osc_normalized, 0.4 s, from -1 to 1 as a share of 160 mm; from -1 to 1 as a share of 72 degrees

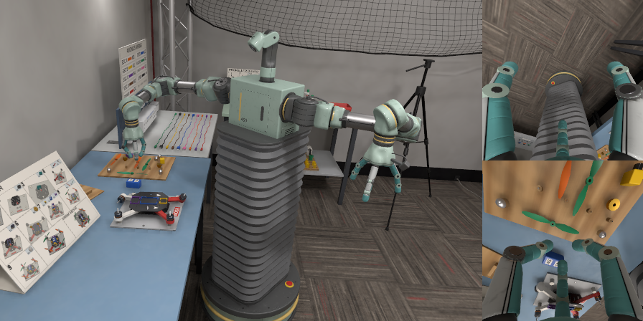R 371 -475 114, -3 4 -100, -53 85 5, 36, tips 0 -26 147, 22 13 147, -22 13 147. L 204 578 304, 0 0 -100, 99 15 0, 142, tips 0 82 147, 71 -41 147, -71 -41 147. Base. Camera 1244 874 810, -71 -57 -41, -65 76 6

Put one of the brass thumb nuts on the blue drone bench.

[-0.074, -0.248, -0.059, -0.001, -0.015, 0.217, 0.50, 0.000, 0.000, 0.000, 0.000, 0.000, 0.000, 0.000, 0.000, 0.000, 0.002, 0.002, -0.001, 0.000, 0.000, 0.000, -1.00, 0.000, 0.000, 0.000, 0.000, 0.000, 0.000, 0.000, 0.000, 0.000, 0.000, 0.000, 0.000]
